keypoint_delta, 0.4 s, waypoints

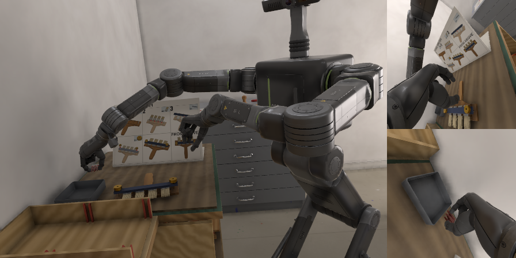R -416 378 1002, -11 93 36, -96 0 -29, 12, tips 15 29 124, 15 67 125, 7 44 63, -10 42 56, -22 41 51. L -41 301 957, -45 88 14, 37 33 -87, 36, tips 15 -22 125, 24 -72 125, 6 -73 125, -10 -40 66, -21 -39 60. Base. Camera 473, -3 25 97, 100 10 0

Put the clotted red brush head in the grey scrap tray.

R495504458457498491485498487t501513496i502487496m500500500r500500499l501499501 L500500500t501501500i500500500m500500500r500500500l500500500
